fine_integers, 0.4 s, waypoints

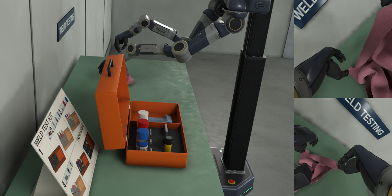R 676 -115 168, 14 -1 -99, 99 -9 14, 0, tips 15 35 125, 24 47 125, 6 50 127, -10 43 56, -22 41 51. L 736 34 60, 22 -5 -97, -95 20 -23, 34, tips 15 -23 125, 24 -71 125, 6 -72 126, -10 -40 66, -21 -39 60. Base. Camera 555 2125 837, -3 -92 -40, -100 0 7
67562,-11529,16754,22438,20521,1462,0,1488,3477,12541,2372,4731,12472,647,4999,12684,-1028,4314,5601,-2184,4145,5071,73589,3401,5999,-18789,23227,-2659,3366,1511,-2273,12466,2371,-7120,12508,639,-7157,12564,-975,-4014,6614,-2111,-3922,5987,0,0,0

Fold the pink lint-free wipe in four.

67473,-11520,16759,22433,20522,1459,0,1880,6856,11052,1885,3390,11860,450,3357,11657,-1071,4245,5586,-2140,4144,5063,73589,3401,3999,-18837,23262,-2535,3330,1524,-2257,12468,2380,-7134,12514,635,-7139,12586,-984,-3994,6526,-2086,-3924,6000,4,-47,-3
